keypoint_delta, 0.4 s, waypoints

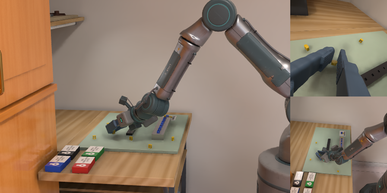R -129 496 1776, -64 50 59, 68 1 73, 12. Base. Camera 536, 0 21 98, 100 1 0

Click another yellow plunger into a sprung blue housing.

R500489500504501503498501497 B500500500
